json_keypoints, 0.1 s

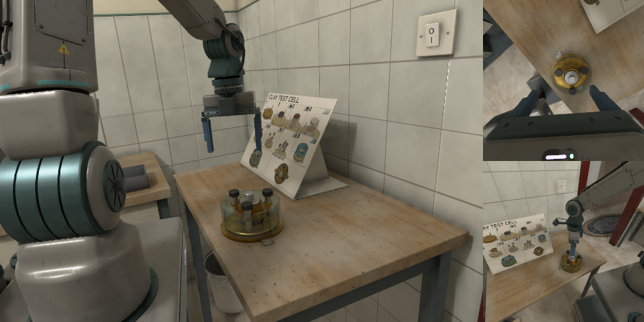R 306 302 200, 0 -1 -100, 95 -31 0, 103. Base. Camera 225 -374 372, 13 95 -30, 98 -17 -9
{"arm": {"points": [306.7, 302.6, 320.4, 248.1, 321.1, 200.4, 364.8, 282.6, 200.4]}, "base": [0.0, 0.0, 0.000]}

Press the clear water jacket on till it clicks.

{"done": true}
